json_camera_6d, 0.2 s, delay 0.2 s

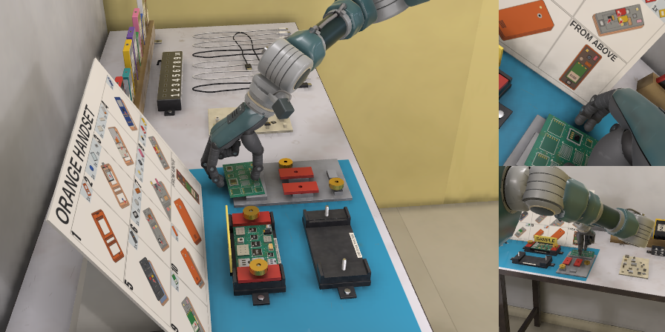R -22 18 1065, 10 84 54, -99 13 -1, 48, tips 15 16 124, 23 79 125, 6 79 125, -10 40 66, -22 39 59. Base. Camera 616, -2 -84 -54
{"arm": {"position": [-0.022, 0.018, 1.065], "rotation": [0.083, 0.533, -0.842, -0.991, 0.131, -0.014], "gripper": 0.048, "thumb": [0.015, 0.016, 0.124], "index": [0.023, 0.079, 0.125], "middle": [0.006, 0.079, 0.125], "ring": [-0.010, 0.040, 0.066], "little": [-0.022, 0.039, 0.059]}, "base": [0.000, 0.000, 0.000]}

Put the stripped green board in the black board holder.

{"arm": {"position": [-0.010, 0.014, 1.065], "rotation": [0.091, 0.536, -0.840, -0.992, 0.127, -0.026], "gripper": 0.062, "thumb": [0.015, 0.005, 0.125], "index": [0.023, 0.087, 0.126], "middle": [0.006, 0.087, 0.125], "ring": [-0.010, 0.040, 0.066], "little": [-0.021, 0.039, 0.059]}, "base": [0.000, 0.000, 0.000]}
